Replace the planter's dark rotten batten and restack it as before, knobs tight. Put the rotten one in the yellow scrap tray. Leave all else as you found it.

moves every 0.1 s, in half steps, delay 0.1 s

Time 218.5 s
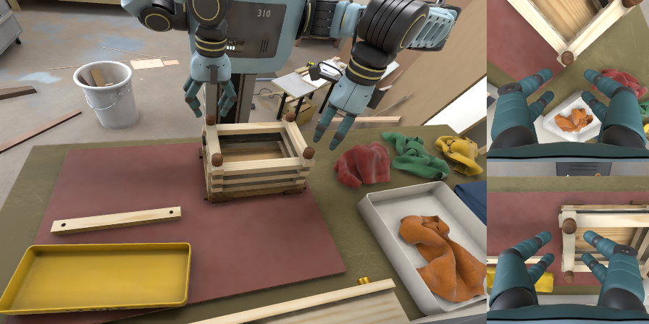C550 R491587369500600500598500520042t519471631i519529631m481529631r481471631e420508388 L558581347500600500554500584042t519529631i519471631m481471631r481529631e612539399

E388511
E366514
E356515
E359515
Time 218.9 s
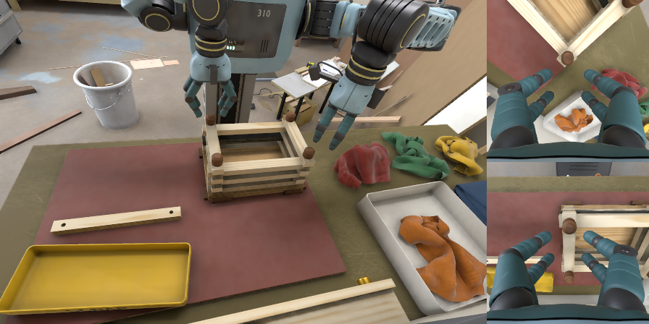C550 R491587369500600500598500520042t519471631i519529631m481529631r481471631e420508388 L558581347500600500554500584042t519529631i519471631m481471631r481529631e612539399

E376513
E404510
E440506
L498498502
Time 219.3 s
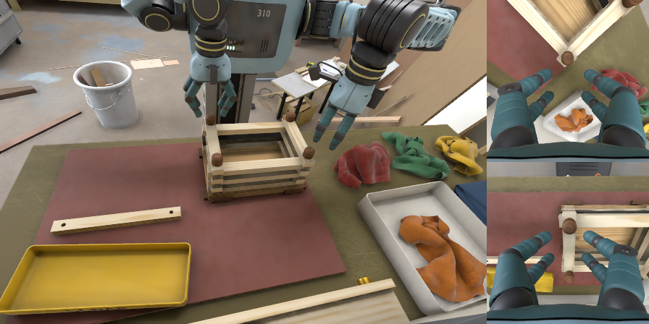C550 R491587369500600500598500520042t519471631i519529631m481529631r481471631e420508388 L558581347500600500554500584042t519529631i519471631m481471631r481529631e612539399

hold
hold
hold
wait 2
R501508502500512500500t500504501i500496500m500496500r500504500 L498520501500510500500t500496500i500504500m500504500r500496500
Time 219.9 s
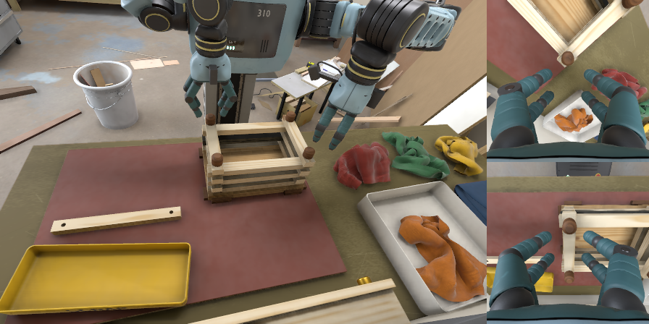C550 R491587369500600500598500520042t519471631i519529631m481529631r481471631e420508388 L557581347500600500554500584042t519529631i519471631m481471631r481529631e612539399

R500516500500522500500t500504500i500493499m500493499r500507499 L496542501500520500500t500492498i500513497m500513497r500487497
R498522501500530500500t500515497i500477493m500477493r500523493 L494558500500528500500t500496500i500504500m500504500r500496500
R498524501500530500500t500505499i500492498m500492498r500508498 L494560500500528500500t500489497i500516495m500516495r500484495
R499528503500522500500t500499501i500503501m500503501r500497501 L496552501498520501500t500501501i500497501m500497501r500503501
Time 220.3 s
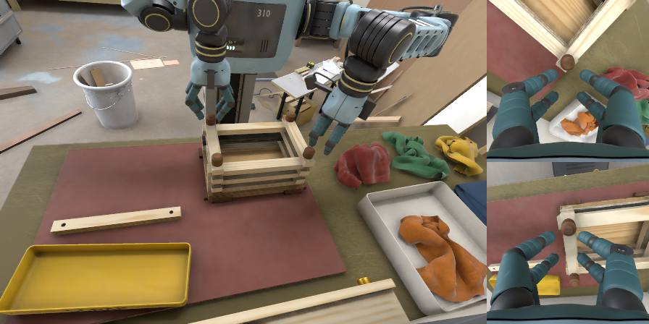C550 R490590369500600500600500507022t519479630i519517629m481517629r481483629e421508388 L557588347500600500563500577029t519524630i519478630m481478630r481522630e612542399

R501532502t500494502 L497542503
R501534502 L499536503500504500500
R499532503 L499532503
R499522503 L501522502t500501500
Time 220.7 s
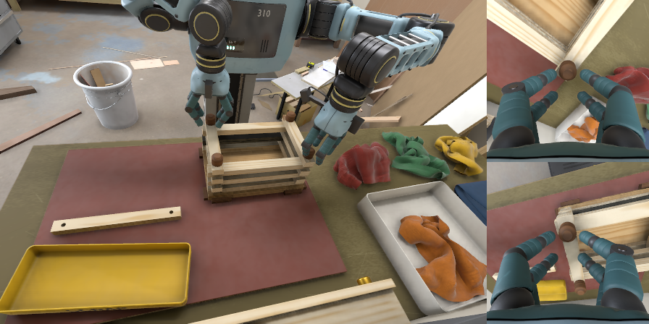C550 R491596368500600500600500500032t519475631i519524631m481524631r481476631e424508386 L556596347500600500568500573031t519524631i519477631m481477631r481523631e613546398

R499510503
L501502502
hold
hold
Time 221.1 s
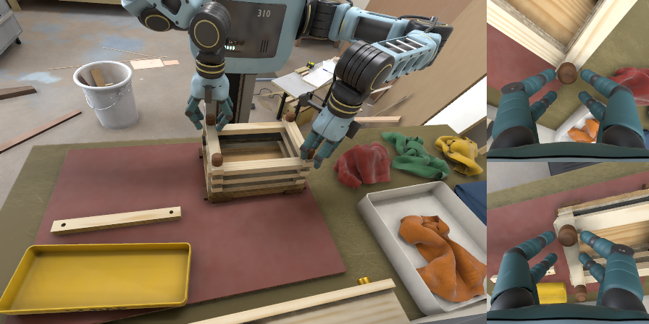C550 R490598369500600500600500500033t519475631i519524631m481524631r481476631e424508385 L556598347500600500569500573033t519525631i519476631m481476631r481524631e613547398

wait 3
R501498502
hold
hold
R501500502
hold
hold
Rt500511500i500495500m500495500r500505500 Lt500489500i500510500m500510500r500490500
Lt500496499i500506499m500506499r500494499
Rt500506500i500495500m500495500r500505500 Lt500496500i500504500m500504500r500496500
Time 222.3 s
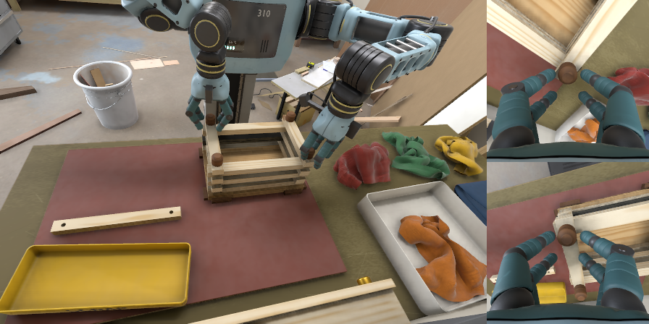C550 R491598368500600500600500500031t519477631i519524631m481524631r481476631e425508385 L557598347500600500569500573030t519523631i519477631m481477631r481523631e613547398

Rt500499499i500495500m500495500r500505500 Li500499500m500505500r500495500
Ri500499500m500495500r500505500 Lt500494499i500507498m500506498r500494498
Rt500504499i500498500m500499500r500501500 Lt500488496i500517494m500515494r500485494
Rt500512497i500490497m500491497r500509497 Lt500483493i500526489m500521490r500479490
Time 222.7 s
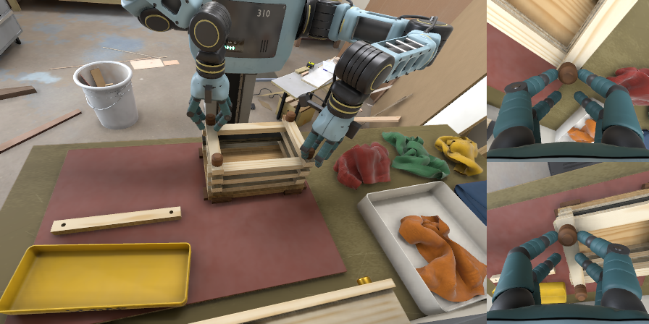C550 R491598368500600500600500500024t519479631i519519632m481518631r481482631e425508385 L556598347500600500569500573024t519520631i519480631m481484631r481516631e613547398

Rt500517494i500481492m500483492r500517492
Rt500519492i500475488m500478489r500522489 Lt500484494i500525489
Rm500484492r500516492 Lm500511495r500489495
R505498503500484500500i500476489m500490495r500510495 L501498504498482501500
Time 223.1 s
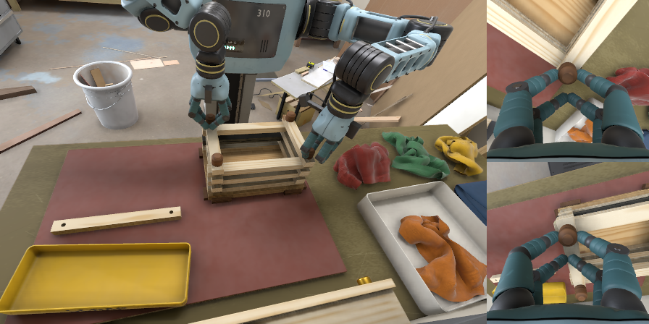C550 R490598368500600500600500500020t519482631i519518631m481506627r481494627e425508385 L556598347500600500569500573020t519518630i519481631m481494626r481506626e613547398

R510498503500454500500 L505498509498452501500
R515498506500418500500 L507498515500418500500e507492508
R520498508500388500500 L507498521500388500500e511486513
R519498513500368500500 L504498524500370500500
